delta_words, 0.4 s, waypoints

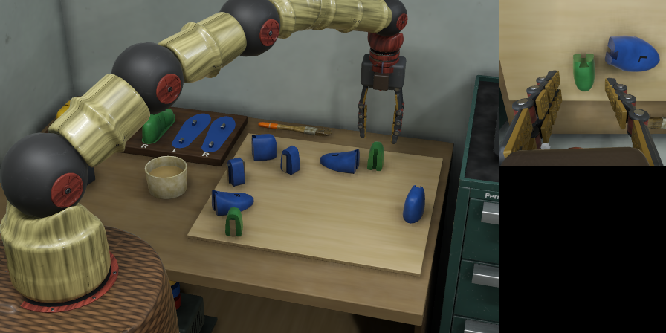R 273 939 1646, 0 100 3, -97 0 24, 58. Base. Camera 1822, -1 53 85, 100 2 0

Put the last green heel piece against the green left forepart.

R right 1 down 53 away 1 tipnear 2 close 14 B500500500
